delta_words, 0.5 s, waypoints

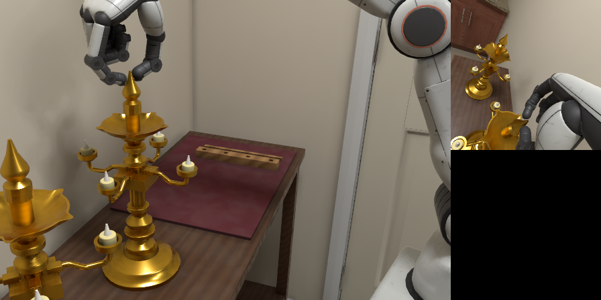R -156 238 778, 0 100 0, -78 0 -62, 5, tips 22 46 155, 29 82 157, 10 63 99, -14 58 88, -30 58 80. Base. Camera 1345, 1 42 91, 100 -2 0

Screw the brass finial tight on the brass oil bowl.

R right 0 close 5t496514498i504486497m500500500r500500500l500500499 B500500500
